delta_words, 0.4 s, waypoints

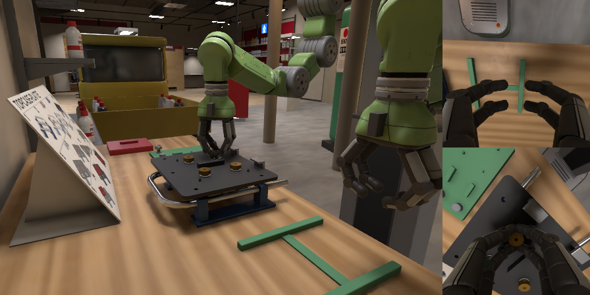R -11 216 709, 0 100 0, 95 0 -31, 0, tips 19 -6 146, 18 5 146, -18 5 146, -18 -5 146. L 239 190 376, 0 100 0, 47 0 -88, 24, tips 18 20 131, 18 -20 131, -18 -20 131, -18 20 130. Base. Camera 302, 0 28 96, 100 0 0

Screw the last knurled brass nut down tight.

R right 0 cw 56t500513493i500481489m500481490r500519490 L right 0 open 1t500501499i500500500m500499500r500501500 B500500500
